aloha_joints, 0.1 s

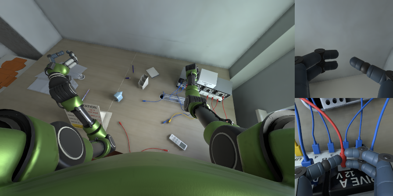R joints 12 37 51 -32 -90 -78, 662 -385 848, 11 11 -99, 36 92 15, 4, tips 0 -12 128, 12 10 130, -12 9 130. L joints 32 1 140 -5 -41 -87, 551 422 1315, 99 -9 13, 8 99 11, 20, tips 0 19 129, 12 -18 130, -12 -18 130. Torso joints 668. Base. Head 0 62. Camera 97 1 1655, 47 0 -88, 0 -100 0
[0.558, 0.010, 2.448, -0.079, -0.711, -1.521, 0.16, 0.000, 0.019, 0.129, 0.012, -0.018, 0.130, -0.012, -0.018, 0.130, 0.212, 0.642, 0.882, -0.551, -1.570, -1.368, 0.03, 0.000, -0.012, 0.128, 0.012, 0.010, 0.130, -0.012, 0.009, 0.130, 0.668, 0.000, 0.000, 0.000, -0.001, 1.081]

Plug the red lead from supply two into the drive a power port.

[0.554, 0.012, 2.445, -0.084, -0.711, -1.518, 0.16, 0.000, 0.019, 0.129, 0.012, -0.018, 0.130, -0.012, -0.018, 0.130, 0.215, 0.676, 0.825, -0.552, -1.544, -1.356, 0.00, 0.000, 0.000, 0.121, 0.012, -0.003, 0.121, -0.012, -0.001, 0.124, 0.668, 0.000, 0.000, 0.000, -0.002, 1.081]
